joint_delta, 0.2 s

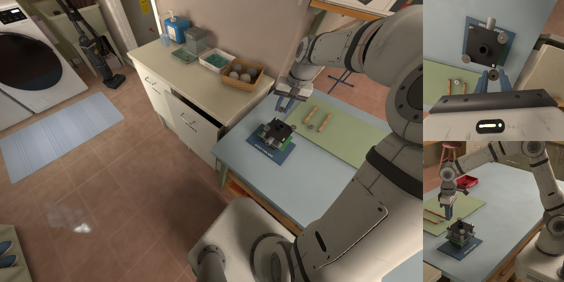R joints -35 20 99 0 62 -167, 481 292 178, 0 -1 -100, -37 93 0, 24. Torso joints 489. Base. Camera -26 198 626, 38 37 -85, 69 -72 0

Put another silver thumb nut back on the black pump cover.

R500510517500473500496 B500500500
